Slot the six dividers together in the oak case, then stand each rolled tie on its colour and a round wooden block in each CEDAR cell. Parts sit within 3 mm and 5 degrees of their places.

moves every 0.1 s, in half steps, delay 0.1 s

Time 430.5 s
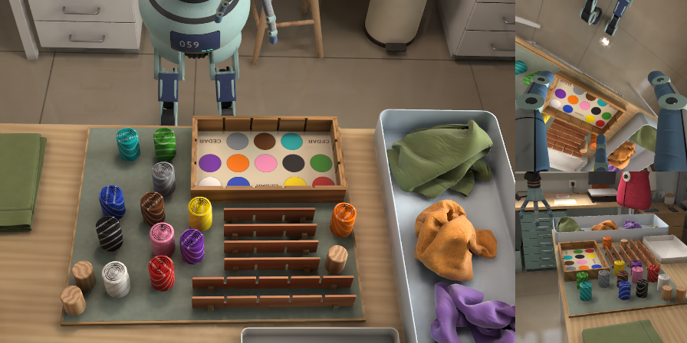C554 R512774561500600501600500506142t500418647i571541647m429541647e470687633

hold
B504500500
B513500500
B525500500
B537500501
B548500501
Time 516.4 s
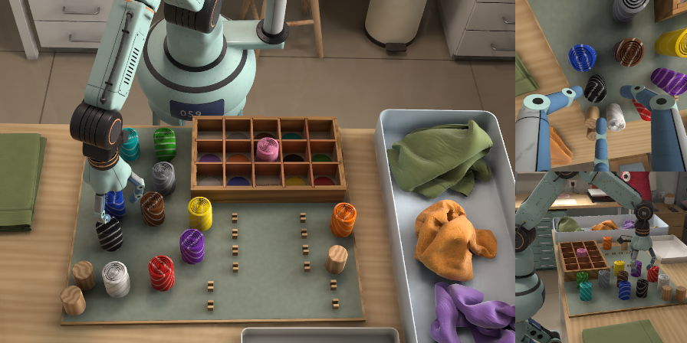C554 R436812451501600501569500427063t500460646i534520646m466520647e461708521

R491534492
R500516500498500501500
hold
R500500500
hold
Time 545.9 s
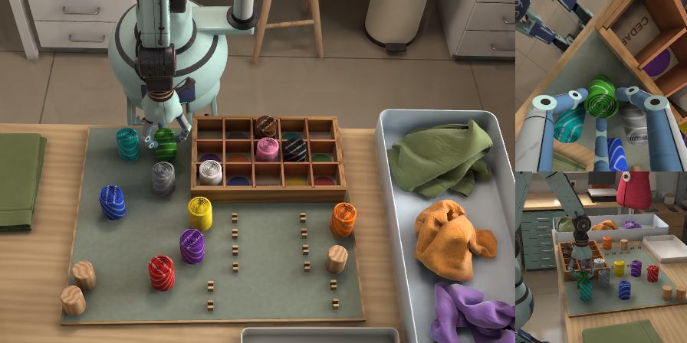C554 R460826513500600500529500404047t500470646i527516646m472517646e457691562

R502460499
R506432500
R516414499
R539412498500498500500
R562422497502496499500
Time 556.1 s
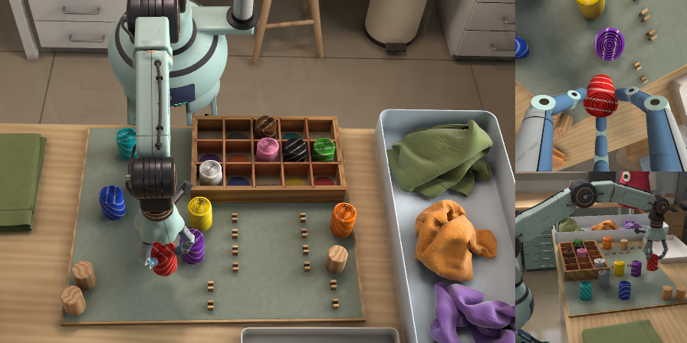C554 R469807428500600500549500413047t500468646i527516646m473516646e462728514

R575458551500488500500
R581474556501488502500
R584486559502490499500
R584496559502490499500
R584500559500490500500
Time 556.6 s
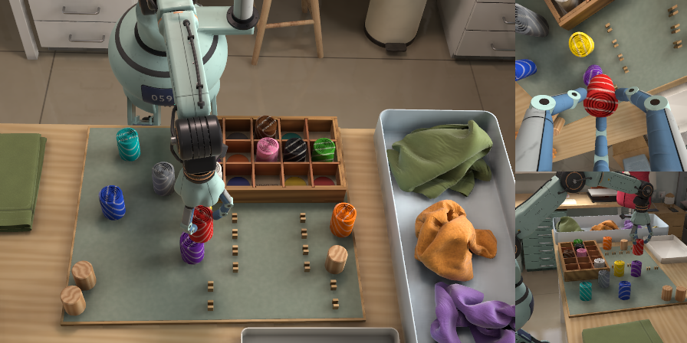C554 R490798442500600500558500418047t500468646i527516646m473516646e470715526

R586500558500488500500
R584500559502488499500
R584500559502490499500
R584500559502490499500
R586500558501488497500
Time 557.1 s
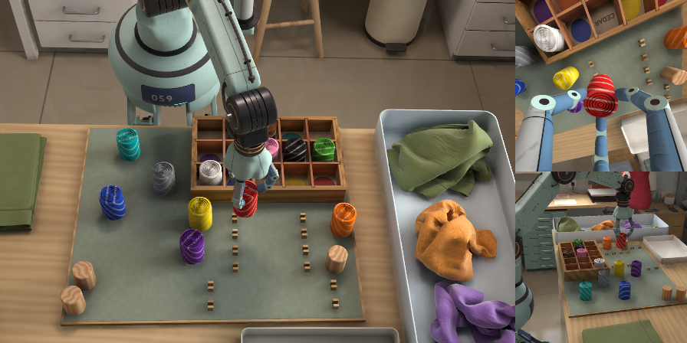C554 R513798459499600500566501425047t500468646i527516646m473516646e478710534

R586498558499488498500
R584500559500490500500
R585500561502490499500
R584502559502490499500
R584504559502490499500
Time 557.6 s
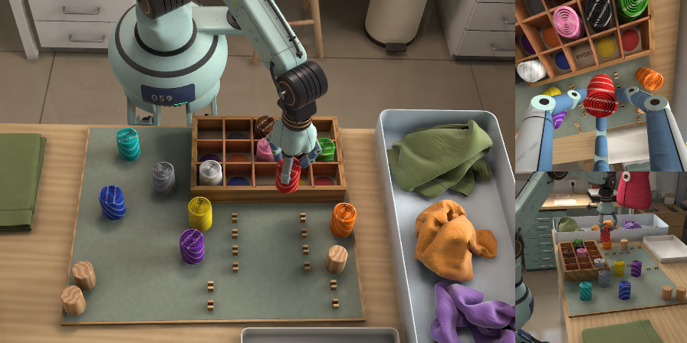C554 R537798475499600500573501432047t500468646i527516646m473516646e486708540

R584512557502490499500
R579524555499490498500
R559540540499492498500
R538550526
R518542511502498499500
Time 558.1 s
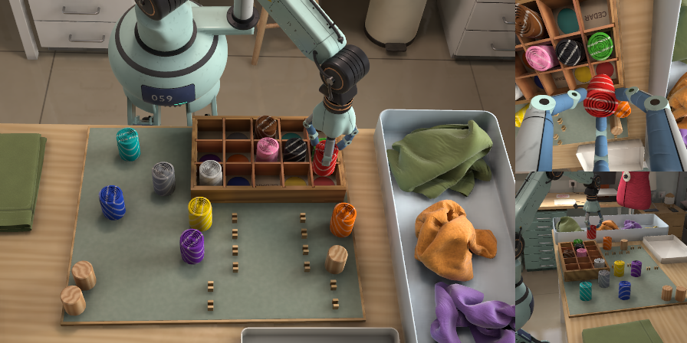C554 R555804488499600500578501438047t500468646i527516646m474516646e494711542

R505526503
R500510500
hold
hold
hold
hold
